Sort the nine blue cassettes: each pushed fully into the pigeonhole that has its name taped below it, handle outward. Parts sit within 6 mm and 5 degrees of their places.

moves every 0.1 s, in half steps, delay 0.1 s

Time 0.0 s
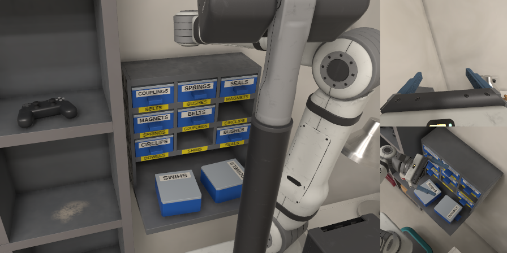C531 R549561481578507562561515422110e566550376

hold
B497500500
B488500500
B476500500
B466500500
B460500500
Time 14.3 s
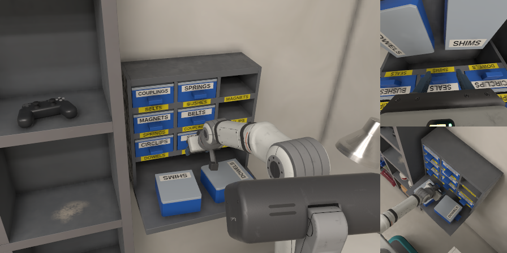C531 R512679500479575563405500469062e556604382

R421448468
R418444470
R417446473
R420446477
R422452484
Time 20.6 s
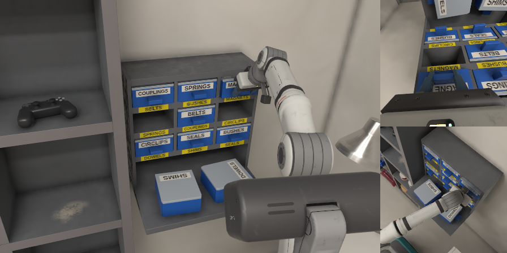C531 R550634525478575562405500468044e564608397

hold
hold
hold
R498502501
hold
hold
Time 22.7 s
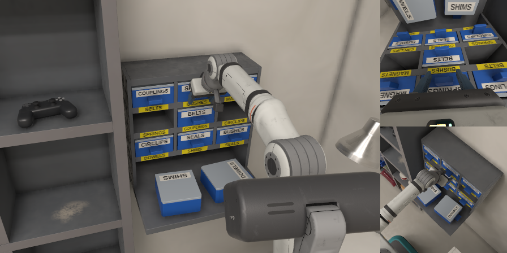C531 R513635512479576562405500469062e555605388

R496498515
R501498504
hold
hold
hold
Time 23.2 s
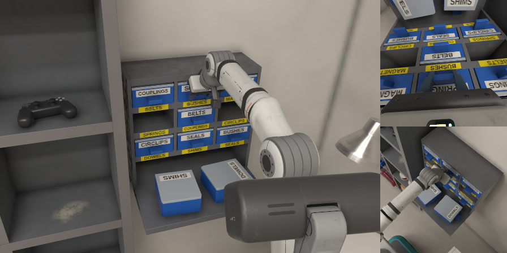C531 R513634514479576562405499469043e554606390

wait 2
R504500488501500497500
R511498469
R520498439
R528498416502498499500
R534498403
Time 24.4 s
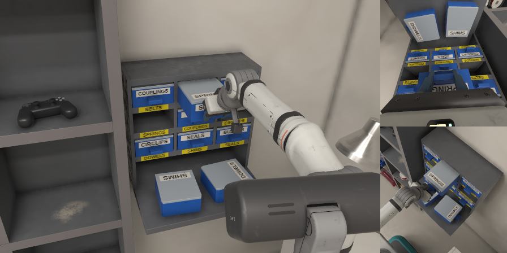C531 R525634475479575562405500468043e567601351

R478528423
R448542443
R426554460
R417556466
R414556468
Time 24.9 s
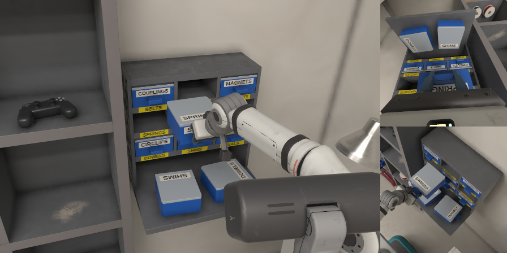C531 R511646460480576562405501469043e573602345

R413556474
R418552492
R426542508
R448526523
R468510528
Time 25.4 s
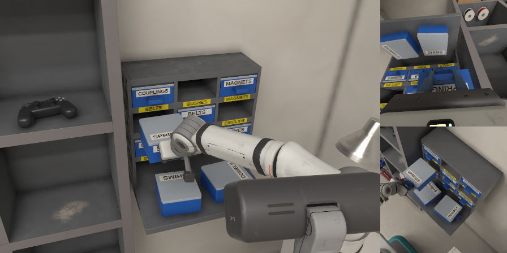C531 R492657459480576562405501468043e569601354

R487502523
R496500515
R499498506
R499498503
hold
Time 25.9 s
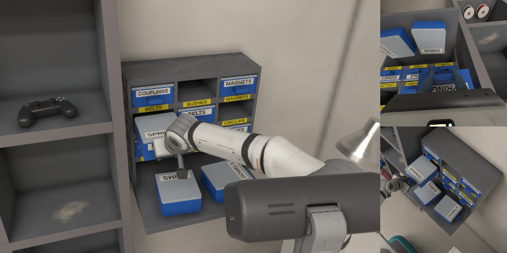C531 R489658463479576562405500468043e565601359

R501498502
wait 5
R500496500
hold
hold
hold
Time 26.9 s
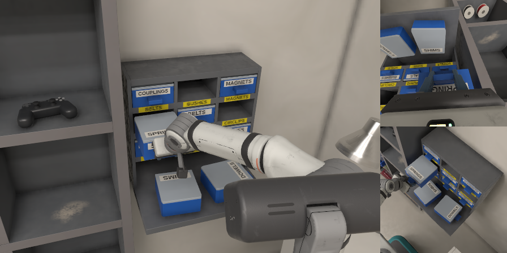C531 R489658463479576562405500468043e564601359

R498498511
R496498522499502503500
R489498531
R487498535
R483498550
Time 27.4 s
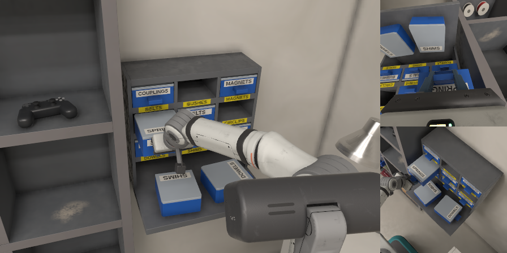C531 R488658468479576562405499469043e562601362

R478500565
R472500584
R468498596
R467500599
R469500590
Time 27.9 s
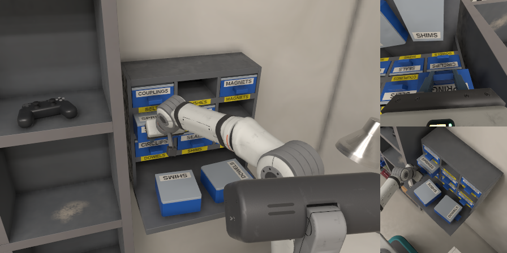C531 R480658491479576561405499469043e548604381

R478498568
R485498543503500501519
R495498518
hold
R500498500500500500500
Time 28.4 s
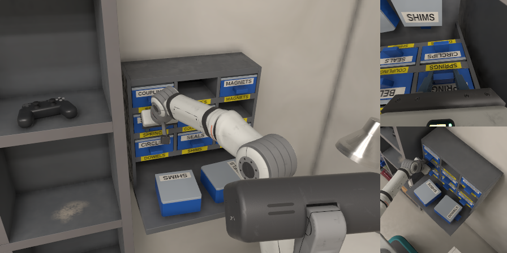C531 R477658502479576562405499469056e543607389

R500500500
hold
hold
hold
R504500485
R511498469
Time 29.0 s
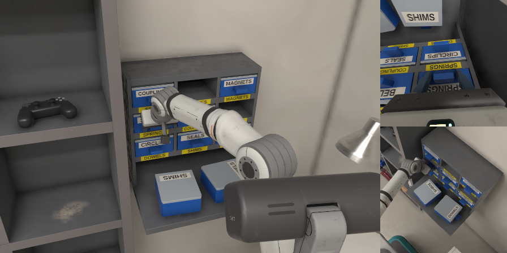C531 R477659502479576562405499469062e544607388

R517490450
R520480439497500499500
R517452450491500497500
R508424473487498494500
R501412494484498494500
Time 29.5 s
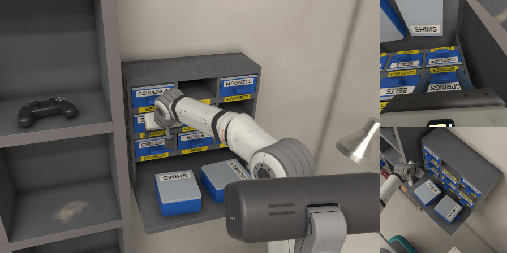C531 R481651489480578559405499469062e549604380

R496412505484500494500
R491434525489500495500
R483462547493500497500
R482486555497500499500
R484496552500500500470
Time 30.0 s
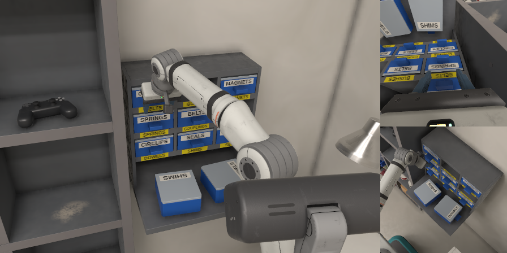C531 R479635494483584551405500468062e542608390

R491498533
R494500516
hold
hold
hold
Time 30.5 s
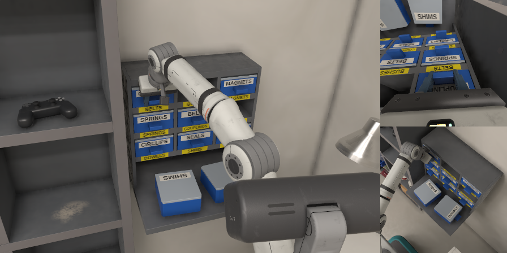C531 R477634502483584551405500469044e537612398

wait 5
R500502500
hold
hold
R504500485
R511498466
R523498437
R530498415
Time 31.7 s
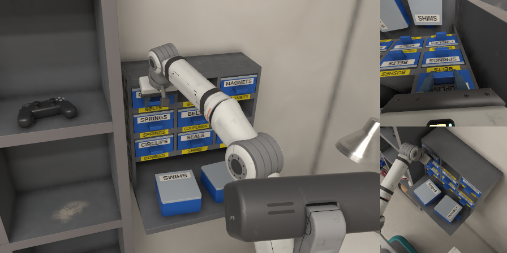C531 R478634497483584551405500468044e541608391

R535496397
R537496394
R537496394
R538496395
R547498409
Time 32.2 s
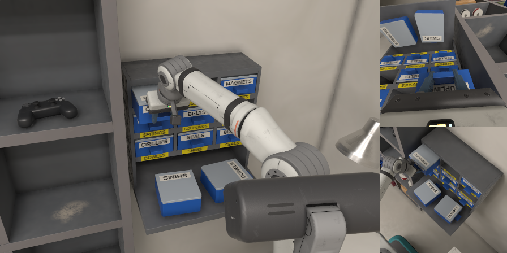C531 R486634473483584551405500469044e554602371

R559498427
R580498466
R598496502
R607496527
R604496537503502501500
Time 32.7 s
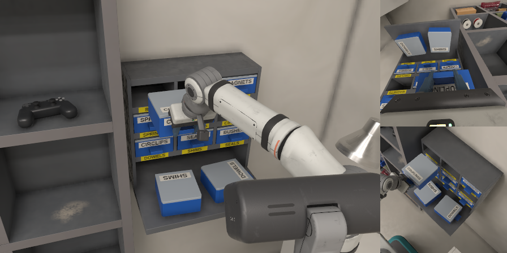C531 R507634459483585550405500468044e568601352

R591498547
R575498556
R543498558
R515498548
R499498532
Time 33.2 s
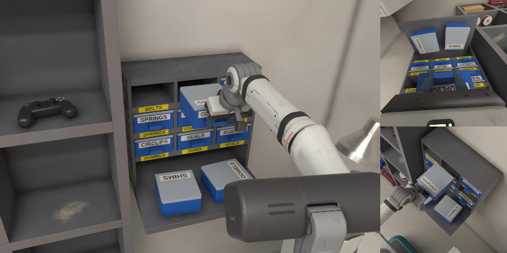C531 R526633471483584551405499469044e566601354

R497498517
R497498507
R498498504
hold
hold
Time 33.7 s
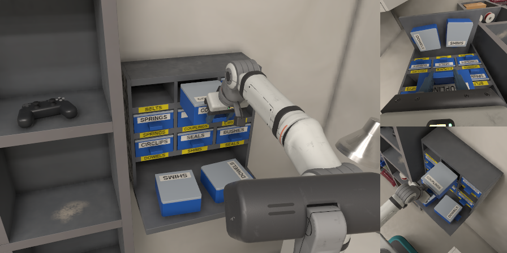C531 R526634476483584551405500469044e564601358

hold
R495498511503498501500
R493498522
R491498533
R488498537
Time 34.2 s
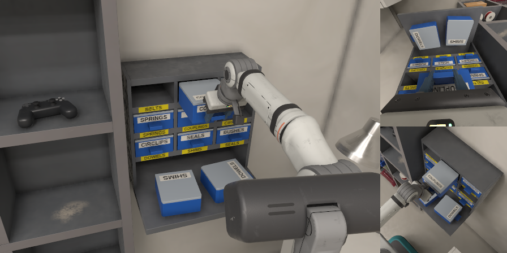C531 R524633480483584551405500468044e563601362

R483498550
R478498565
R472498584
R468500596
R466500597
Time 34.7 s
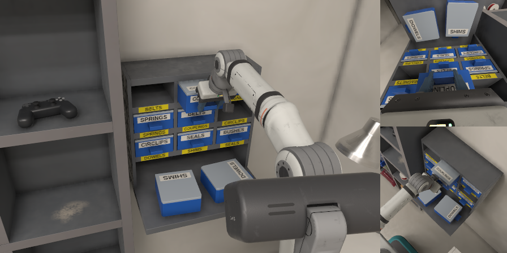C531 R518634498483584551405500468044e557603381

R469500590
R477498566
R485500543500500500518
R493498519
hold
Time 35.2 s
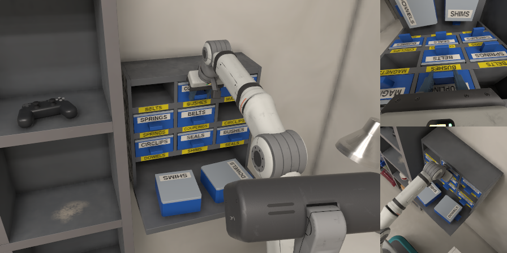C531 R513634514483585550405500468047e551610399

hold
hold
hold
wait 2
R506500487
R511502469
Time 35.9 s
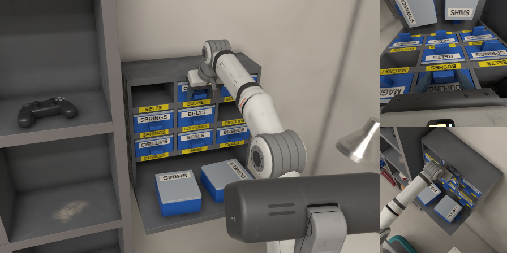C531 R513634513483584551405500468062e552609397

R518504445503500501500
R522516435
R517544450507500503500
R508572476512500504500
R502590496515500504500
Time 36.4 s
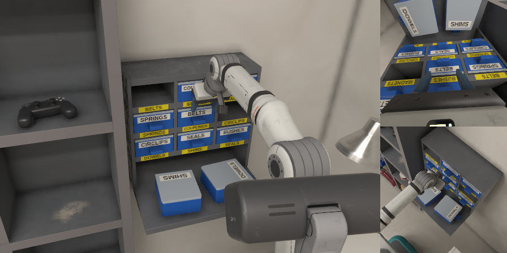C531 R517640502482582555405500468062e556604383

R497592507515500504500
R492572527509500503500
R485546546507500503500
R480522554
R483508547500500500471
